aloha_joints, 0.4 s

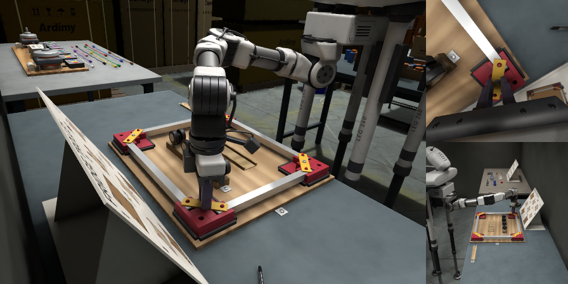R joints 5 103 -99 77 -75 85 80, 745 331 47, 0 -1 -100, 17 99 -1, 18. Torso joints 548. Base. Camera 917 778 420, -34 -83 -45, -93 36 5
[0.083, 1.805, -1.726, 1.346, -1.309, 1.484, 1.401, 0.16, 0.548, 0.000, 0.000, 0.000]

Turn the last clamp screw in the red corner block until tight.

[0.090, 1.764, -1.672, 1.346, -1.361, 1.523, 0.502, 0.16, 0.548, 0.000, 0.000, 0.000]
